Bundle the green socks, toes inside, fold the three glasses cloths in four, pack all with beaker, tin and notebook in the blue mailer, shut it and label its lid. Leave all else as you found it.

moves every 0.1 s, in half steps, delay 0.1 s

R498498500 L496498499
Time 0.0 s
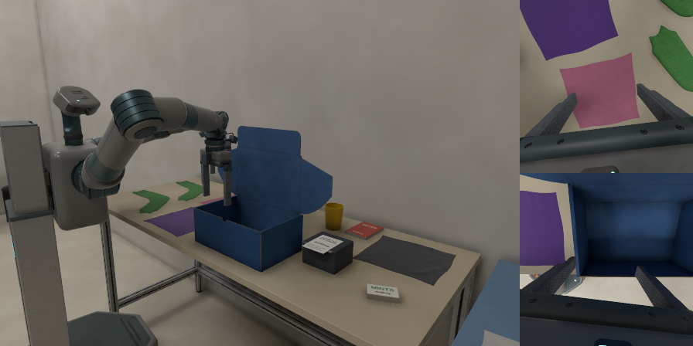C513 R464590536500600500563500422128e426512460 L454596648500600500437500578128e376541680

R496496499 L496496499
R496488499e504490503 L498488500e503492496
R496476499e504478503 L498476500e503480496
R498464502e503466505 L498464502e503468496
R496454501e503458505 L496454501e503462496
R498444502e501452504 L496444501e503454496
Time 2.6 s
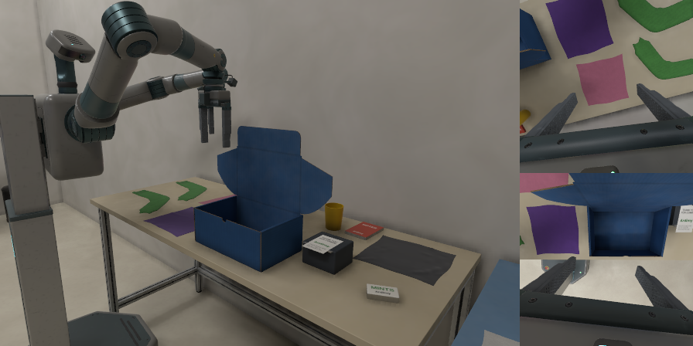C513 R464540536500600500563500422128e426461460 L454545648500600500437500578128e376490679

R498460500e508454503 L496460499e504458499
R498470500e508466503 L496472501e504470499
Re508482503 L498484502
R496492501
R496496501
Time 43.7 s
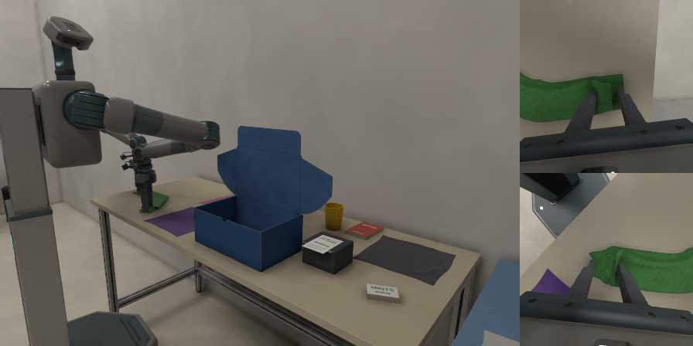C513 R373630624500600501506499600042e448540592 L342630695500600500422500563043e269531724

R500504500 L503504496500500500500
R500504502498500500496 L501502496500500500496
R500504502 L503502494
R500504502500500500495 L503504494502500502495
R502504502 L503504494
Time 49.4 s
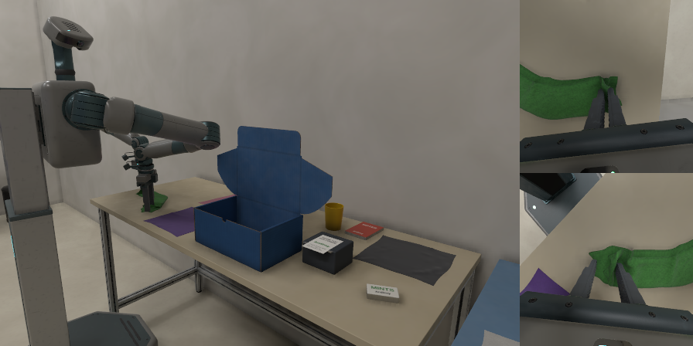C513 R374630628500600504506496600039e448540591 L346630692500600500422500563008e273532725

R502506502
R502506502500500500496
R502506502500500500500
R500506502500500500497
hold
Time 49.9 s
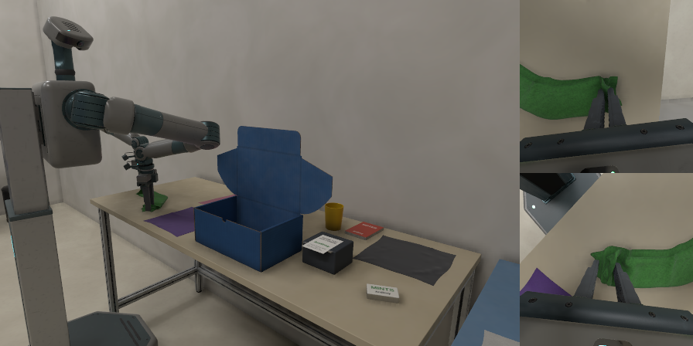C513 R374630628500600505506496600029e448540592 L346630692500600500422500563008e273532725

R500506502498500500497
R501506504
R502506502498500500497
R501506504500500500500
R502506502500500500496
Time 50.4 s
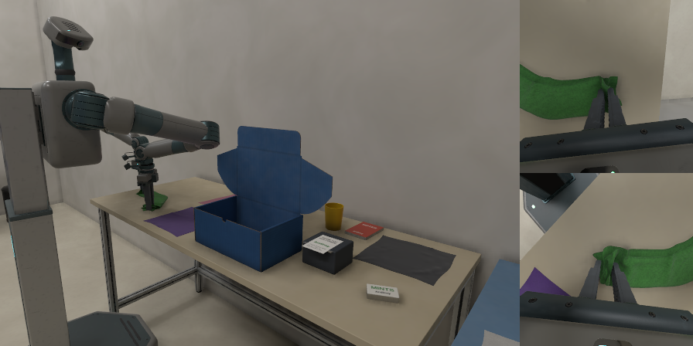C513 R374630629500600504506496600023e448540592 L346630692500600500422500563008e273532725

R501506504
R500506502500500500497
R499506504
R500506502500500500497
R501506504
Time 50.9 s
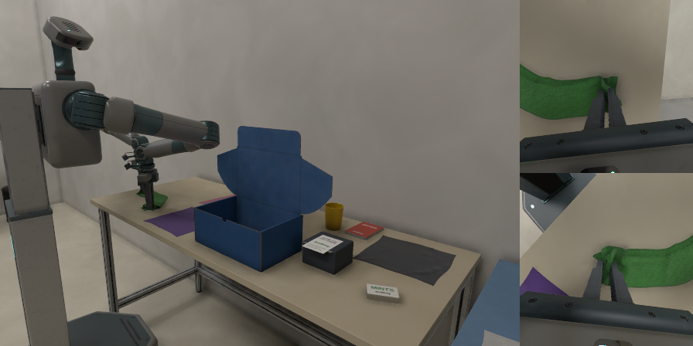C513 R374630631500600505506495600013e448540593 L346630692500600500422500563008e273532725

R502506502498500500497
R501506504
R500506502500500500495
R500504502500500500495
hold
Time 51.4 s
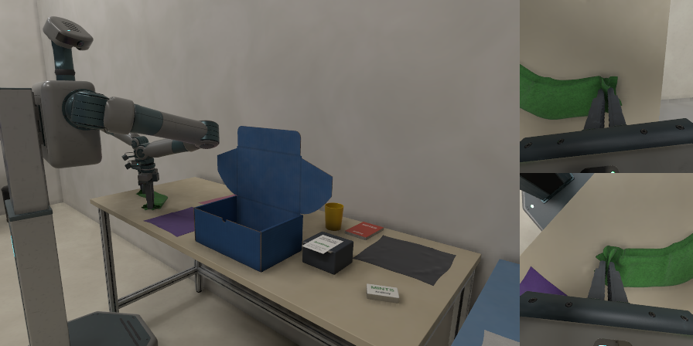C513 R374630631500600504506496600006e447540593 L346630692500600500422500563008e273532725

R500506498
hold
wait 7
R500496502 L498502498498500498500
R499486506498500500500 L498498498497500495500
R498470512496498499500 L498496498493500493500
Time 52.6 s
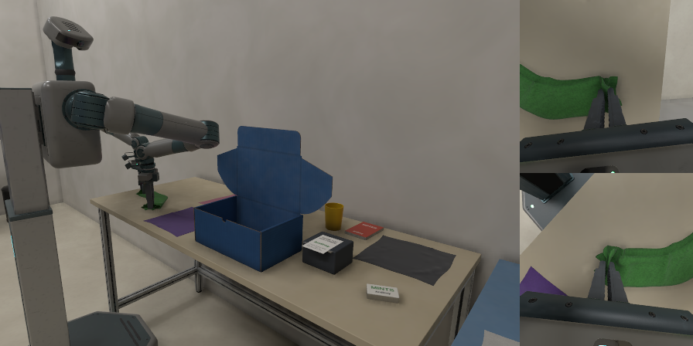C513 R374630632500600504506496600006e447539593 L346630692501600499422502563008e272532724

R498454516496496499500 L498492498492500489500
R497448518496494499500 L498490498490500486500
R499448522496494499500 L499488496488500484500
R500454528496492499500 L501490496486500484500
R499458536498488500500 L500494498486500484500
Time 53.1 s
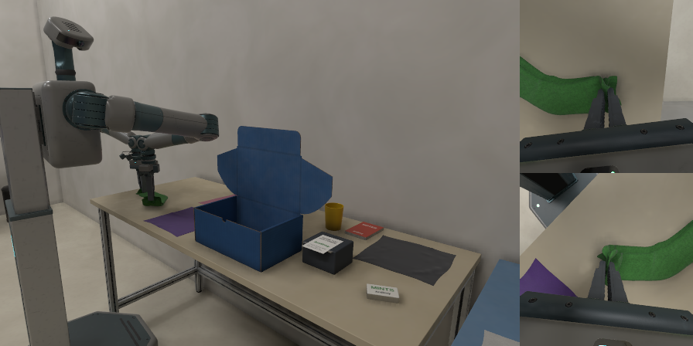C513 R374619637500600500501500600006e446531598 L345628692511599491423514562008e263530723

R498462544500486500500 L500496498486500484500
R497464550502486500500 L500496498488500484500
R496470554502486500500 L501496496488500484500
R496478554500486500500 L501496496488500484500
R496490556500486500500 L500496498488500484500
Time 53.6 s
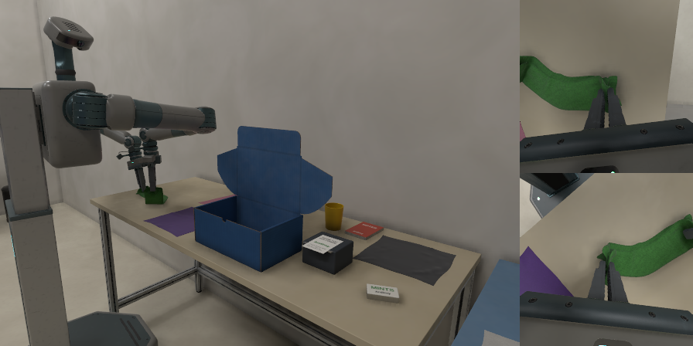C513 R373612648500600500491500600006e442525603 L345628692523596481426530560008e254528720

R494498556502486500500 L500496498488500484500
R496508556502486500500 L498498498490500486500
R494514556502484500500 L498498498490500486500
R494520554502484500500 L500498498490500488500
R493524551502484500500 L500498498492500489500
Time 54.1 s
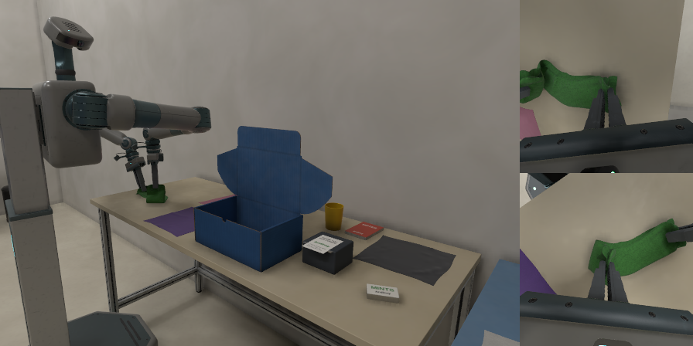C513 R372614662500600500479500598006e435527609 L345628692533591473430542557008e248527718

R494530544502488498500 L503498496493500491500
R493536535502492498500 L501498496
R494542527502494500500
R493542523500494500500e471524516
R495536518
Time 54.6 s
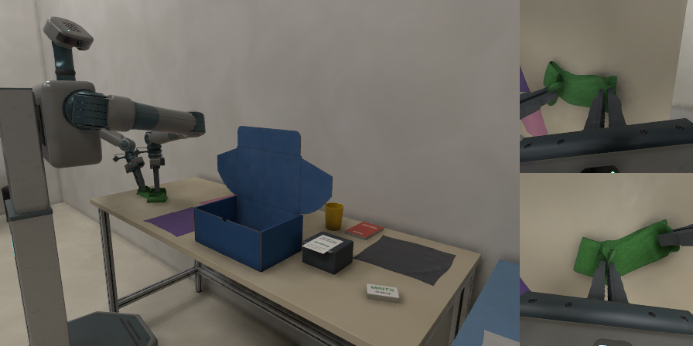C513 R371623670500600500473500596006e429532613 L345628692536589471431547556008e247527717

R496524512
R497512506502498500500
hold
hold
hold
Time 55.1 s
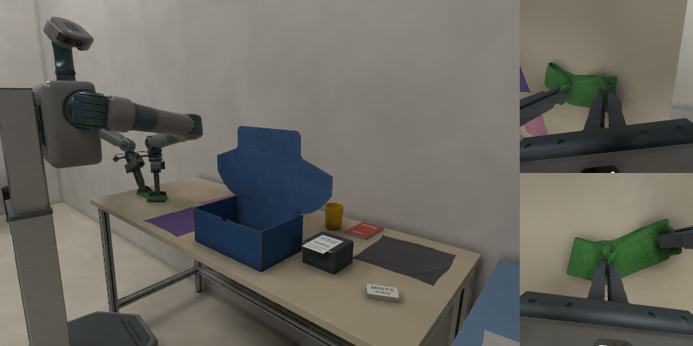C513 R370626672500600500471500596006e427534614 L345628692536589471431546556008e247527717

R501500496
R501500494
R501504492
R501504490
R501504490
R501502492500498500518
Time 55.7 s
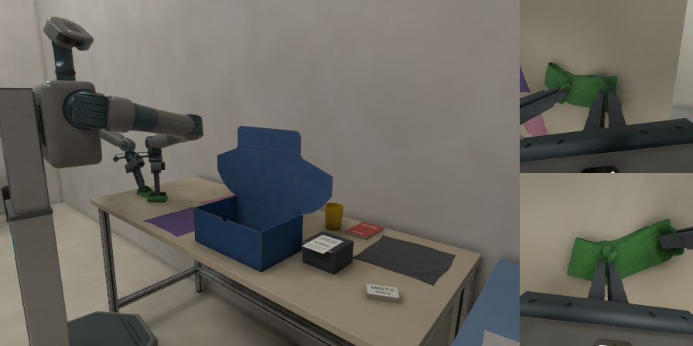C513 R370627671500600500471500596006e428534613 L345628692536589471431546556008e247527717

hold
hold
R501498496
hold
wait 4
R499478496
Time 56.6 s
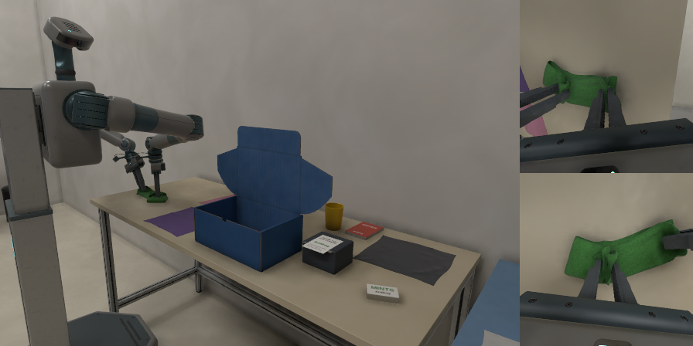C513 R371627670500600500471500596024e428534613 L345628692536589471431546556008e247527717

R499456496500502500503
R501434494500504500500
R503426492500510500500
R507434479500520500500
R513450467500532500500
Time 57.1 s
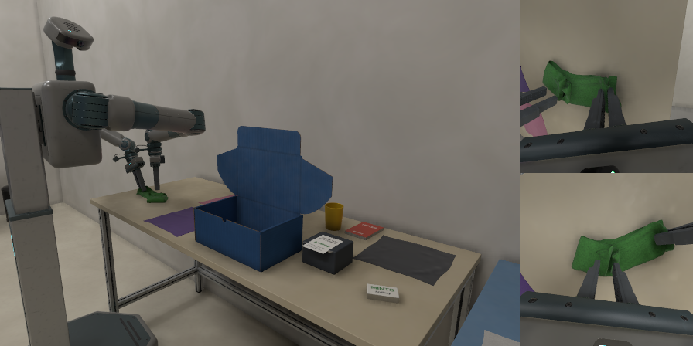C513 R371615669500600500476500597027e431527612 L345628692536589471431547556008e247527717

R519466450500538500500e536474475
R523472439500542500503e543482466
R529476427500542500500e548486459
R530480419498542500500e551492453
R532482422498540500500e549490453
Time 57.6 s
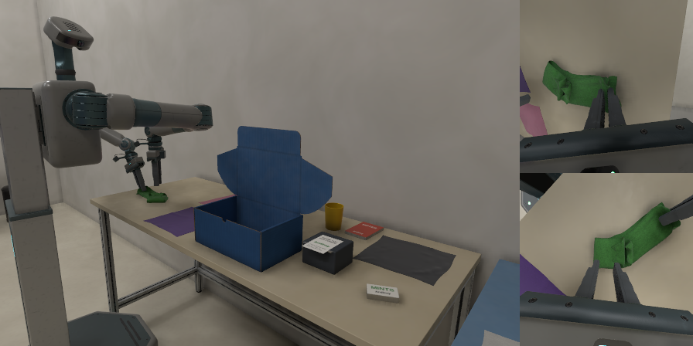C513 R376609656500600501508499600030e441523604 L345628692536589471431546556008e247526717

R529482427498536500500
R522484445498528500500
R514488462498520500500
R505494479
hold
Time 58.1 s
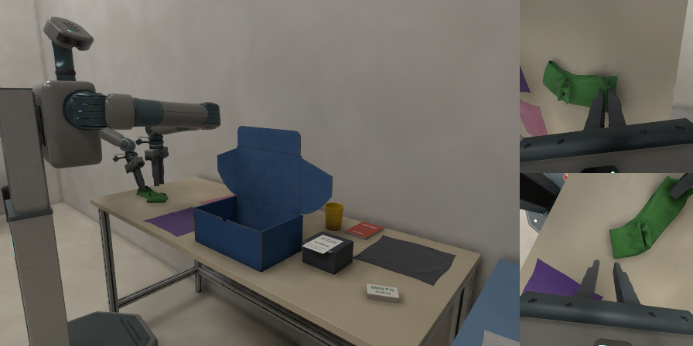C513 R381606645500600500528500596030e448521596 L345628692536589471431546556008e247527717

hold
R501498496
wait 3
R504498488502508500500 L503492496
R507498479502516500500 L505486495502500502500
R514496462502526500500 L507478491505502505500
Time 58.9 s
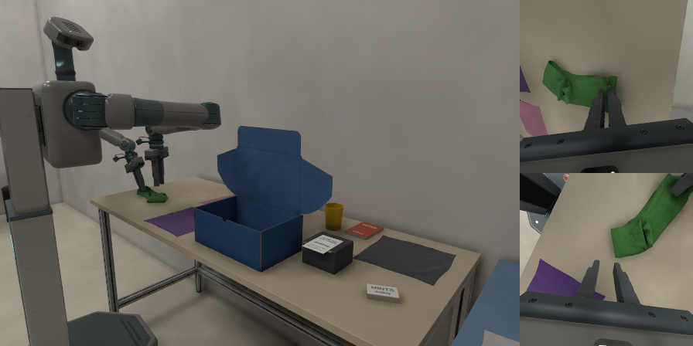C513 R382606644500600500530500595030e450521595 L346627692536589471431546556008e247526717

R517496450500534500503 L510472489507502507500
R520494442500542500500 L510468487509502507500
R523494441500544500500 L512468488509502507500
R523494441500544500500 L512466486507504507500
R523496439500544500500 L514468486507504509500
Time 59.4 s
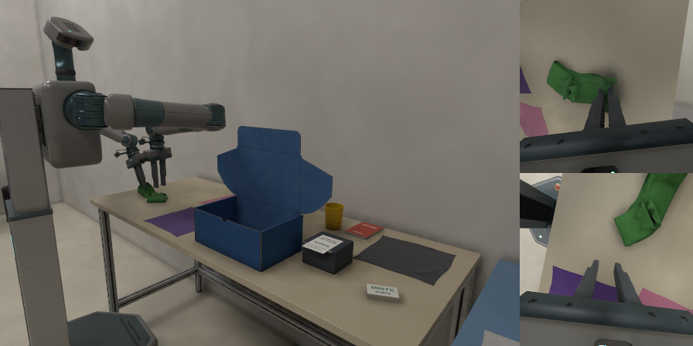C513 R386605633500600501556499583033e456522586 L348621690531592476430539559008e250526719

R523498439500544500500 L517468482510504512500
R523498439500544500500 L521470481514506512500e558496520
R523498439500544500500 L528470476516508514500
R523498437500546500500 L532468472516510516500
R523500437500546500500 L537470469518510519500
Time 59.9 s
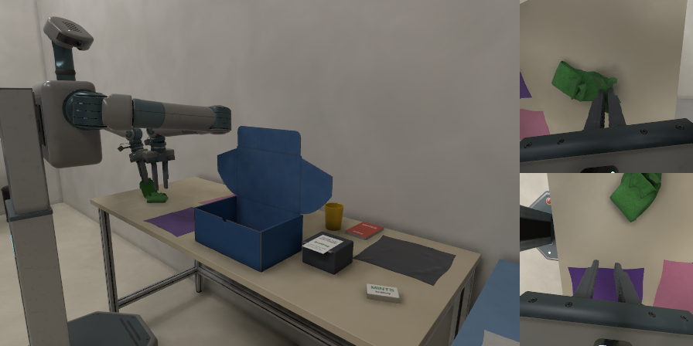C513 R391605620500600501581499559033e463525574 L352615686521596483430527566008e263525723

R521500438498544502500 L539472465518510519500
R521498440498544502500 L538476463518512519500
R520498442500544500500e520504444 L536482461518512519500
R520498444500544500500 L534490458520512517500
R518500448500544500500 L533498456522512517500
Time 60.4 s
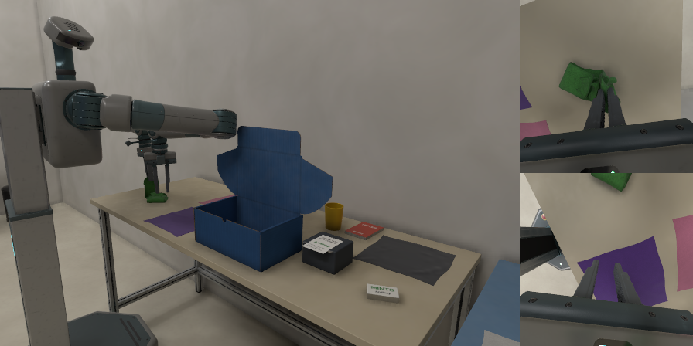C513 R396605607500600501596500527033e468527561 L361610679506600495433508574008e290526727

R517502450498544500500 L531504456522514515500
R517502452500544500500 L531508454520516515500
R517502454500544500500 L531512454520516515500e635508475
R515504454500544500500 L529514454520514515500
R514504460498542500500 L526516457522514515500
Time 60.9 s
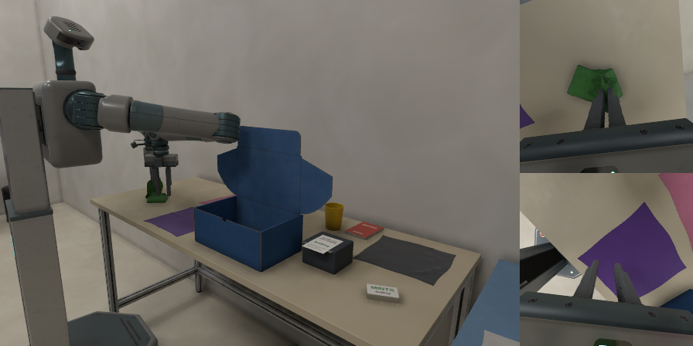C513 R400605596500600501600500493033e471530549 L368612669494599511442488580007e320529723

R510504473498530500500 L522516463520514513500
L514510476513510508500
L504504488
hold
hold
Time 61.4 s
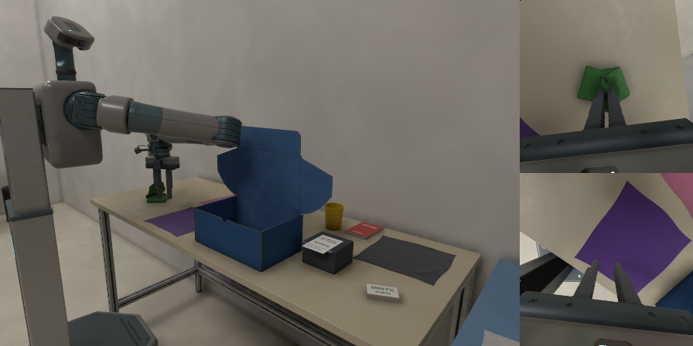C513 R402606592500600500597500476033e471531545 L372614663488597522449475582007e334531717

hold
hold
hold
hold
L498500500
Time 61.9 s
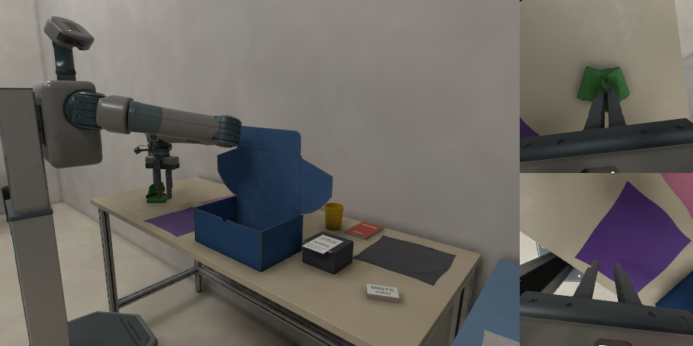C513 R402606592500600500597500476033e471531545 L372615663488597522449475582007e334531717

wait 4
L501502494504502503500
L504506488505504505500
L507512479509506507500
L510518473513508508500
L510524471515508508500
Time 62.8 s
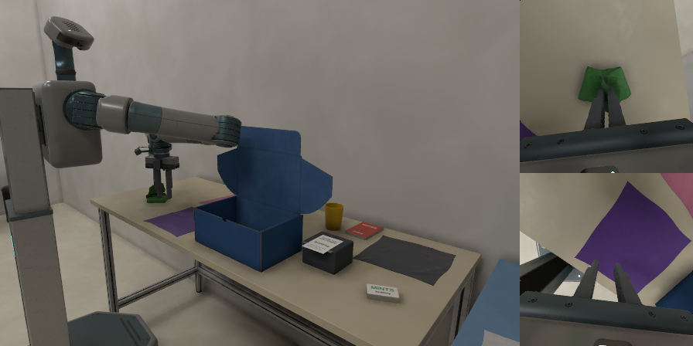C513 R402606592500600500597500476033e471531545 L373616661486596526452471583007e341533714

L508526475515508508500
L505530479513508508500
L504530484511508508500e552506463
L502526488509506505500e545494470
L501516492e536486477
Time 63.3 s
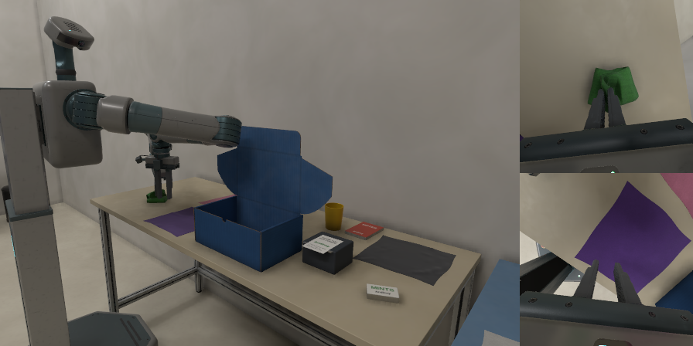C513 R402606592500600500597500476033e471531545 L375623657482591536459460582007e354537705

L499508496e518490488
L498502498
L498500500500500500500
hold
hold
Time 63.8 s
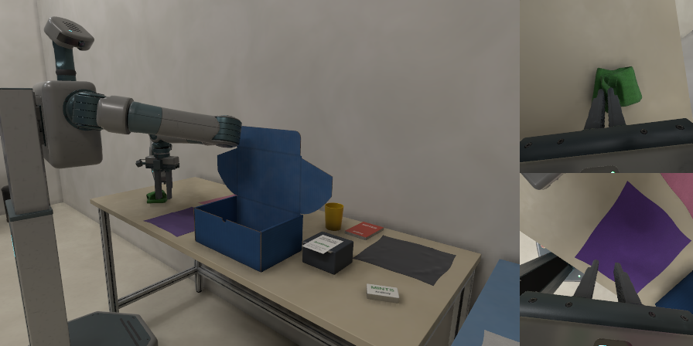C513 R402606592500600500597500476033e471531545 L375625656481591538460458581007e356535703

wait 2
L498500500
L498502500
L498506498
L498510498
L498510498
L498508498500500500511
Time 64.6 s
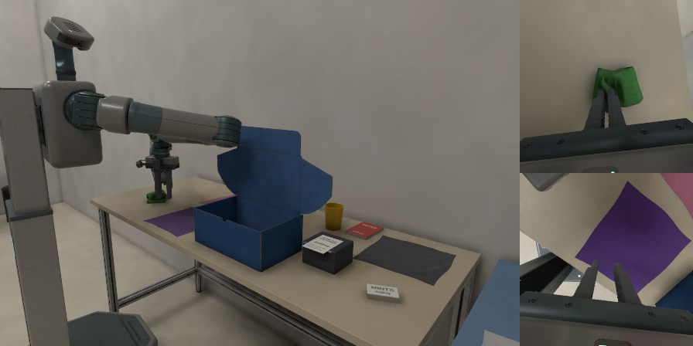C513 R402606592500600500597500476033e471531545 L375626656481591538460458581007e356537703

L499504496
L501500494500500500508
L501498494
L501498494
hold
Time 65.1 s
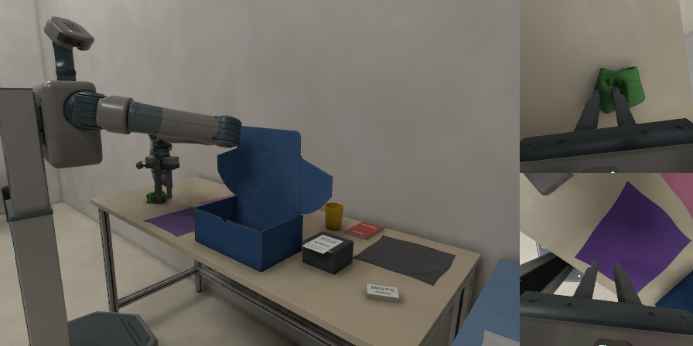C513 R402606592500600500597500476033e471531545 L375627655481591538460458581026e357537702

hold
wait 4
L498498502
hold
hold
hold
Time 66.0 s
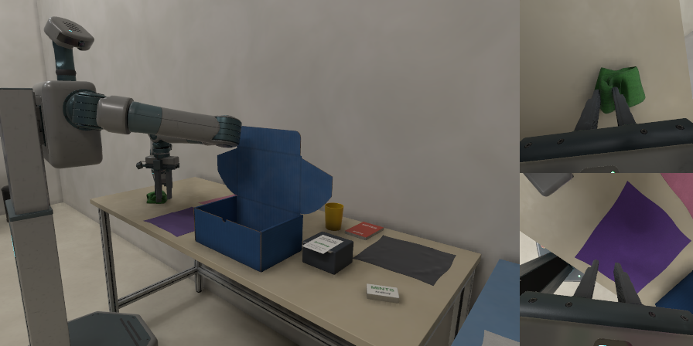C513 R402606592500600500597500476033e471531545 L376627655481591538460458581026e357537702

L499484494
L502468486
L509446477
L512436471500502500503e530450488
L514440472494512501500e525442492
L516450474488522500500
